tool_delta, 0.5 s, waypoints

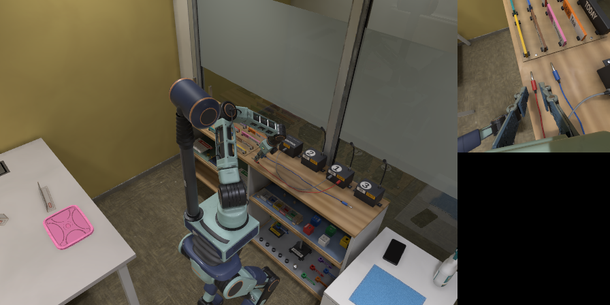R 163 1294 1540, -29 88 37, 77 -2 64, 30. Base. Camera 1351, -1 63 77, 100 1 0

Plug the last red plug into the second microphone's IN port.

R493499530500500501500 B500500500
